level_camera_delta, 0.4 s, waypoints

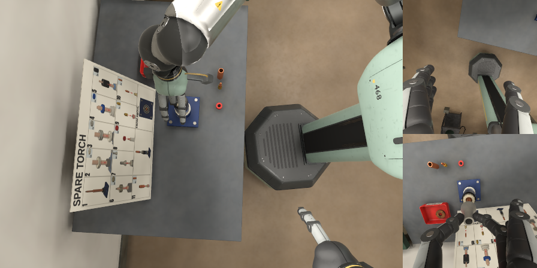R -71 612 206, 0 100 1, -6 1 -100, 14, tips 0 -19 145, 23 83 144, 0 12 146, -23 78 145. L 233 535 -179, 0 100 0, -9 0 100, 126, tips 0 76 145, 23 -74 147, 0 -74 147, -23 -74 147. Base. Camera 880, 0 99 14, 100 0 0

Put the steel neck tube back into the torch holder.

R501545500500500500486t500507498i500505496m500493498r500501500 L500500500500500500500 B500500500
